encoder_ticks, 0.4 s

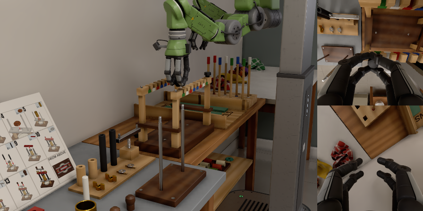R joints 21 -5 76 44 118 153 40, 504 -347 1037, 1 3 -100, 56 83 3, 33, tips 18 -25 146, 18 25 147, -18 24 146, -18 -25 147. L joints 76 -23 86 52 114 154 130, 179 579 1031, 0 0 -100, 2 -100 0, 0, tips 20 4 145, 18 -6 145, -18 -3 146, -18 7 146. Torso joints 797. Base. Camera -407 1739 1301, 48 -84 -26, -87 -49 -2
2284,1990,2908,2554,3390,3789,2504,33,18,-25,146,18,25,147,-18,24,146,-18,-25,147,2909,1791,3023,2643,3348,3806,3526,0,20,4,145,18,-6,145,-18,-3,146,-18,7,146,797,0,0,2048

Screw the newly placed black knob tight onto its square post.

2284,1990,2907,2554,3390,3789,2504,33,18,-25,146,18,25,147,-18,23,147,-18,-24,147,2909,1792,3031,2636,3343,3812,3521,0,18,-10,137,18,16,133,-18,22,131,-18,-18,132,797,0,0,2048
